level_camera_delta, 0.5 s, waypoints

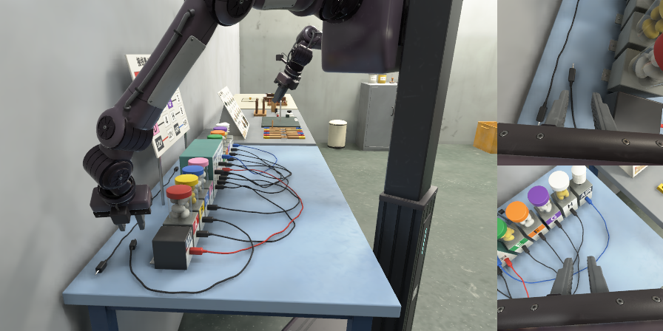R 118 177 1427, -41 85 34, 63 0 78, 20. L -267 367 687, -6 85 53, 99 -1 13, 32. Base. Camera 462, 0 31 95, 100 0 0

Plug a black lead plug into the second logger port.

R500500500500500500500 L476518514502511501500 B500500500
